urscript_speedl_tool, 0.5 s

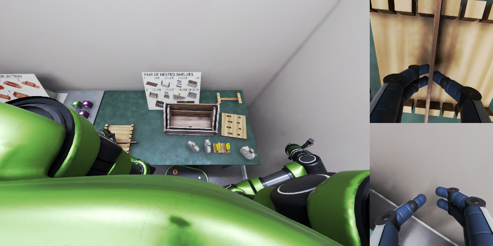R 632 671 146, 77 61 18, 49 -39 -78, 16, tips 0 -17 145, 12 16 146, -12 16 146. L -508 859 250, 0 100 -5, 0 5 100, 1, tips 0 9 145, 12 -9 147, -12 -9 146. Base. Camera 902, 0 91 42, 100 0 0

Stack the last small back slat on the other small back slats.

speedl(in_tool([0.000, 0.000, 0.000, 0.00, 0.00, 0.00]), a=5) # right
rq_move(223) # right
set_thumb([0.000, 0.000, 0.000]) # right
set_index([0.000, 0.000, 0.000]) # right
set_middle([0.000, 0.000, 0.000]) # right
speedl(in_tool([0.012, 0.021, -0.152, 0.03, 0.18, 0.25]), a=5) # left
rq_move(255) # left
set_thumb([0.000, 0.000, 0.000]) # left
set_index([0.000, 0.000, 0.000]) # left
set_middle([0.000, 0.000, 0.000]) # left
set_base([0.000, 0.000, 0.000])
